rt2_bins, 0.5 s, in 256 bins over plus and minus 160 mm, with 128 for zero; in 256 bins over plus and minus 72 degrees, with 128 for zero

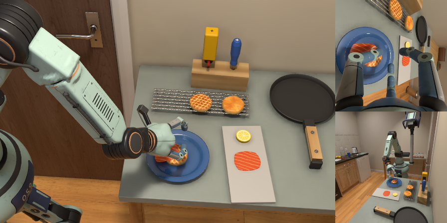R 497 130 104, 45 62 -64, 89 -25 39, 43, tips 0 -29 147, 26 15 146, -26 14 147. Base. Camera 560 -564 1039, -9 64 -76, 99 14 0

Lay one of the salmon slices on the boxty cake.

0 136 134 111 117 145 164 161 128 124 128 131 130 128 125 130 128 128 128 128
